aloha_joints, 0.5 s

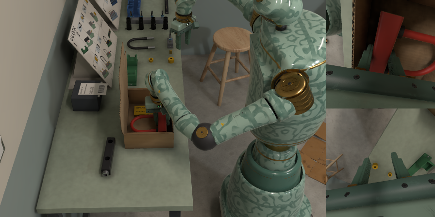R joints 106 65 -85 124 -122 120 -116, 400 -281 1034, 0 0 -100, 71 71 1, 45. L joints 72 14 -66 85 115 -133 21, 496 52 889, -8 0 -100, 100 -1 -8, 32. Torso joints 298. Base. Camera 503 1275 2058, -1 -74 -67, -100 2 -1
[1.250, 0.241, -1.147, 1.479, 2.001, -2.323, 0.374, 0.29, 1.858, 1.141, -1.491, 2.171, -2.131, 2.099, -2.030, 0.41, 0.298, 0.000, 0.000, 0.000]

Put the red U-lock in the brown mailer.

[1.202, 0.235, -1.135, 1.467, 1.921, -2.284, 0.324, 0.20, 1.857, 1.141, -1.491, 2.172, -2.131, 2.098, -2.030, 0.41, 0.298, 0.000, 0.000, 0.000]
